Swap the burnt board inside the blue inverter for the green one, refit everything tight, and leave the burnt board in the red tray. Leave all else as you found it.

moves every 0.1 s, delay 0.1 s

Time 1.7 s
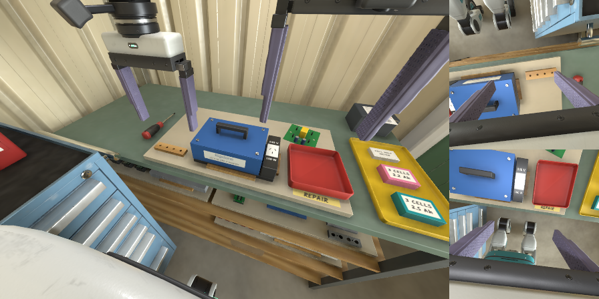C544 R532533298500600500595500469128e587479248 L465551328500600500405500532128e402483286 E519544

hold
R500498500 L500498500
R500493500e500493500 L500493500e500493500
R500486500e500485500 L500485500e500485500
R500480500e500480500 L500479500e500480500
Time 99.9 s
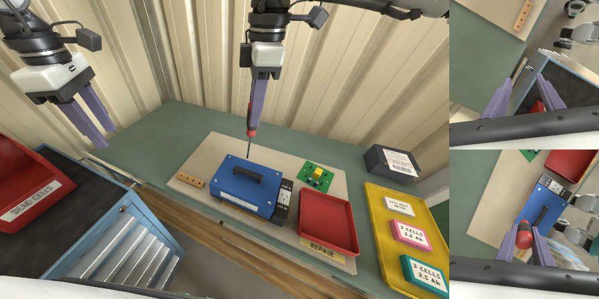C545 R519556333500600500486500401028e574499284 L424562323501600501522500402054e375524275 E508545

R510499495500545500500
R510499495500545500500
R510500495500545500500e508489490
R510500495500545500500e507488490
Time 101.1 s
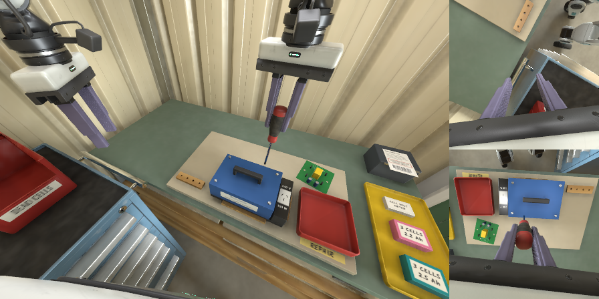C545 R532556327500600500418500557028e584487272 L424562323501600500521500402054e375524275 E508545

R511499495500548500500e501488487
R512500495500551500500e500488486
R512499495500550500500e499487486
R511499494500548500500
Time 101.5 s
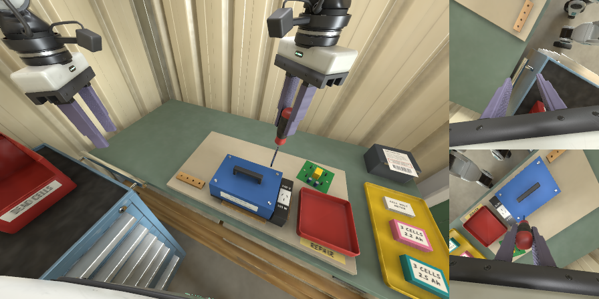C545 R537556324500600500476500597028e584481266 L424562323500600500522500402054e375524275 E508545

R510499494500546500500
R510499495499542500500
R506500498499526500500
R502500500
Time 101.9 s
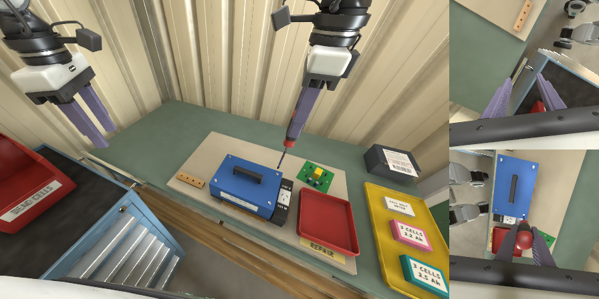C545 R542555322500600500544500590028e584477261 L424562323501600501521500402054e375524275 E508545

R500500500500501499500
hold
hold
R500505500
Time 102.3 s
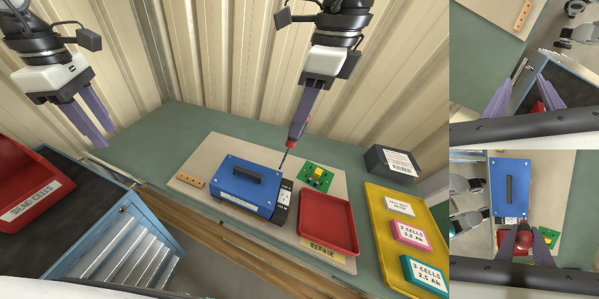C545 R542555322501600500551500586028e583476260 L424562323501600500521500402054e375524275 E508545

R500510500500500501500
R501512500
R501511500
R500510500
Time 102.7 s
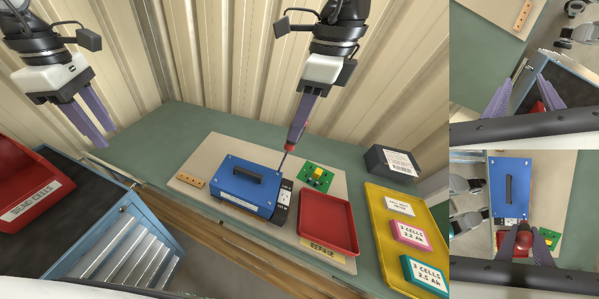C545 R542559322500600500551500586028e584477261 L424562323501600500521500402054e375524275 E508545

R500509500500496500500
R500505500500475500500
R500504500500453500500e518517510
R500504500500444500500e521522512
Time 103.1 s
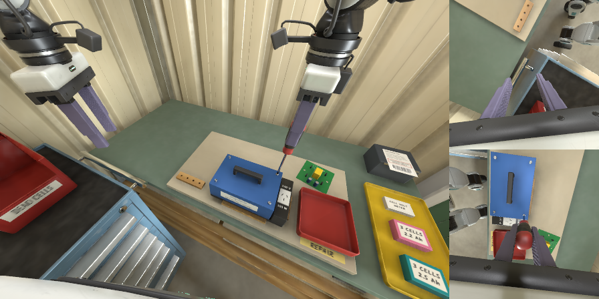C545 R542562322500600500537500593028e586479263 L424562324501600501522500402054e375524275 E508545

R501504500500442501500e517520510
R501503500500442501500
R501503500500442500500
R501503500500441500500
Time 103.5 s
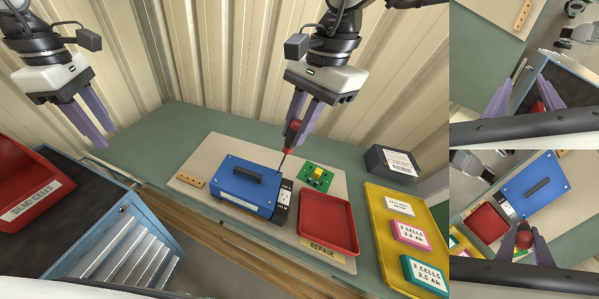C545 R542562322500600500453500588028e593486267 L424562323501600501522500402054e375524275 E508545

R501503500500441500500
R501503500500442500500e507513506
R501503500499442500500
R501503500499442500500
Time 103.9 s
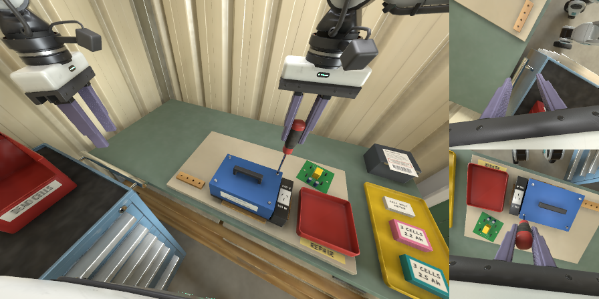C545 R542562322500600500402500519028e596493270 L424562323501600501522500402054e375524275 E508545

R501503500500442500500
R501503500500441500500e504508503
R501503500500441500500
R501503500500442499500e503508504
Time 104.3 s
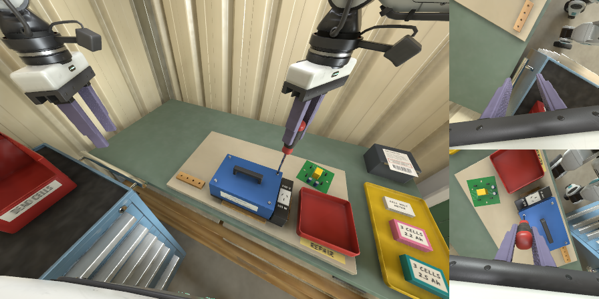C545 R542562322500600500423500436028e598497272 L424562323501600501521500402054e375524275 E508545

R502503500500442499500
R502503501499441500500
R502503501499441499500e501511505
R501503501500442499500
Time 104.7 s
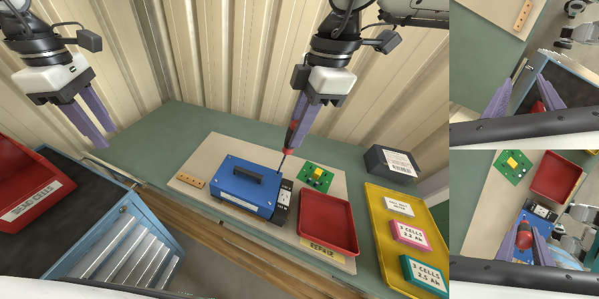C545 R542562322499600500501500400028e600502274 L424562323501600501521500402054e375524275 E508545

R501504500500442499500
R501503501500442499500e501509504
R501503501500442500500
R501504501500442500500
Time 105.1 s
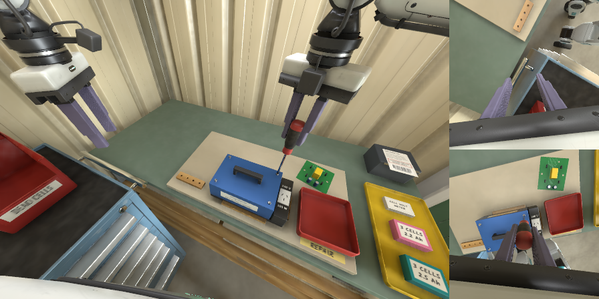C545 R542562322500600500578500437028e600506276 L424562323501600501522500402054e375524275 E508545

R501504501500441499500e501509503
R501504501500441499500e500507503
R501503501500446500500e501508503
R501498500500470500500
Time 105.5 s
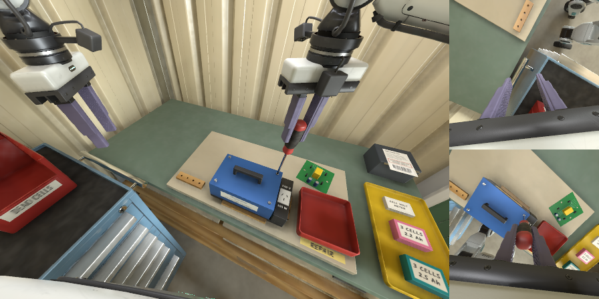C545 R542562322500600500598500521028e601509277 L424562323501600501521500402054e375524275 E508545

R501494500500499499500
R500493500500527499500
R500497500500547500500
R500500500500555500500e500490495
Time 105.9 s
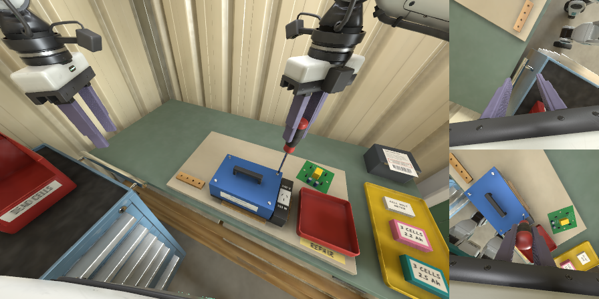C545 R542560322500600500596500528028e600509277 L424562323500600500521500402054e375524275 E508545

R500500499500557500500
R500499499500557500500
R500499500500557500500
R500500500500557500500e499489495
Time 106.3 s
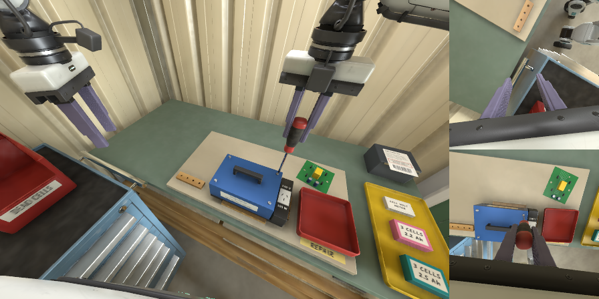C545 R542560322500600500577500437028e600505275 L424562323501600500522500402054e375524275 E508545

R500500500501557500500
R500499500501557500500
R499500499500557500500
R500500500500558500500e497489495
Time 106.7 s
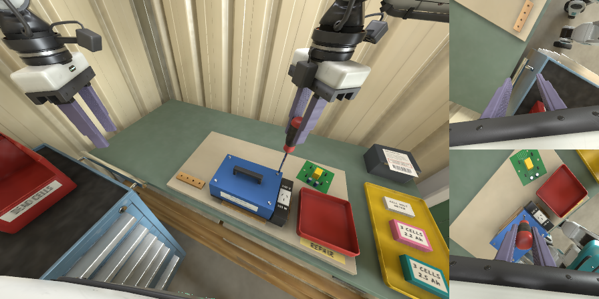C545 R542560322500600500512500401028e599501273 L424562323501600501521500402054e375524275 E508545

R500499500500558500500
R500499500500557500500
R499500500501557500500
R499500500501557500500
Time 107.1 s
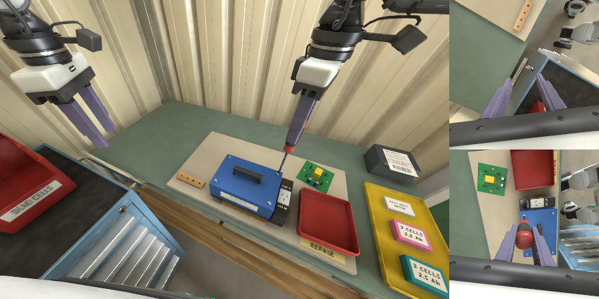C545 R542560322500600499431500428028e598497272 L424562323500600500521500402054e375524275 E508545

R500500499500557500500
R500500500500557500500
R499499501500557500500e493486494
R500499500500557500500
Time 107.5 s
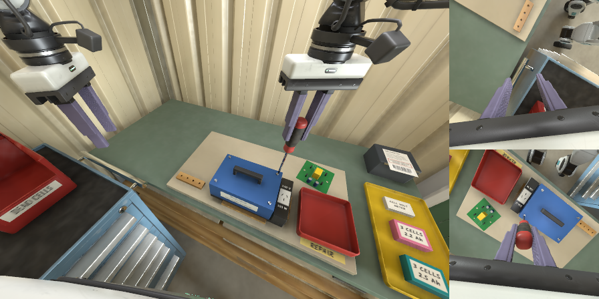C545 R542560322500600500400500507028e596493270 L424562323500600500522500402054e375524275 E508545

R500499500500557500500
R500500500500557500500
R500501501500553500500e490486493
R500505500500533500500
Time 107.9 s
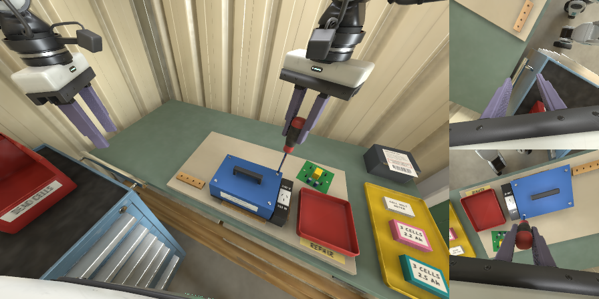C545 R542560322500600500442500581028e593487267 L424562323500600500521500402054e375524275 E508545

R500508499500507499500
R500507500500477499500
R501504500500454500500
R501504500499443500500
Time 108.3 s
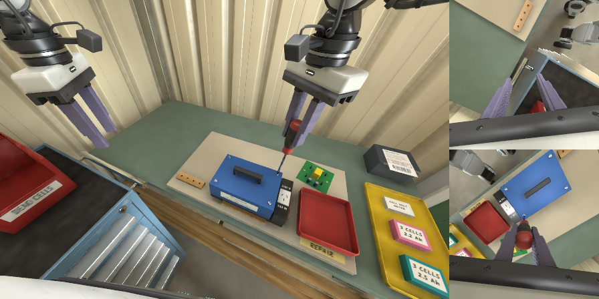C545 R542562322500600500445500584028e593487267 L424562323501600501521500402054e375524275 E508545

R501504500499441500500
R501504500499441500500e508514506
R502504500500441500500e508513505
R502504500500441500500e507514505
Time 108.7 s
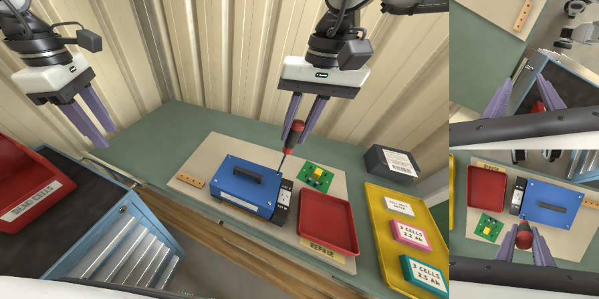C545 R542562322500600500401500511028e597493270 L424562323501600501521500402054e375524275 E508545

R502504500499441500500e506514506
R502503500499441500500e504512506
R502503500499441500500e503509504
R501503500500441499500
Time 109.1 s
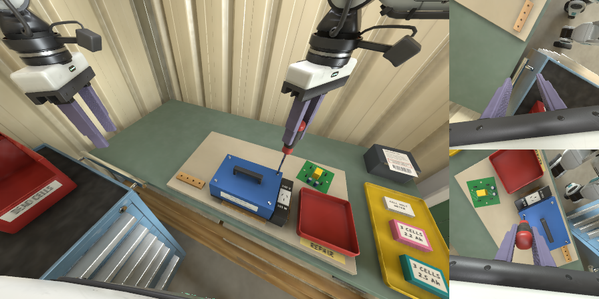C545 R542562322500600500422500438028e598497271 L424562323501600501522500402054e375524275 E508545

R501504500500441499500
R502503501499441500500e504511505
R502503501499441500500
R502504500500441499500
